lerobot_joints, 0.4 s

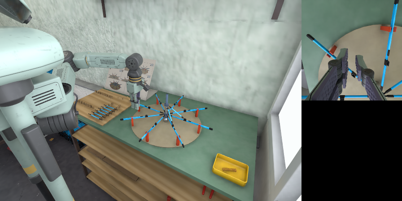R joints -55 106 77 125 71 92 18, 595 -62 116, 1 2 -100, 100 0 1, 14. Torso joints 598. Base. Camera 25 -530 562, 73 48 -50, 54 -84 -1
{"j1.pos": -55.4, "j2.pos": 105.7, "j3.pos": 76.8, "j4.pos": 125.5, "j5.pos": 70.7, "j6.pos": 92.4, "j7.pos": 17.8, "grip.pos": 12, "t1.pos": 597.7, "forward.pos": 0.0, "left.pos": 0.0, "turn_left.pos": 0.0}

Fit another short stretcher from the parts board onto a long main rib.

{"j1.pos": -76.4, "j2.pos": 96.7, "j3.pos": 74.9, "j4.pos": 125.2, "j5.pos": 72.5, "j6.pos": 93.8, "j7.pos": 38.9, "grip.pos": 12, "t1.pos": 597.7, "forward.pos": -0.1, "left.pos": 0.0, "turn_left.pos": 0.0}
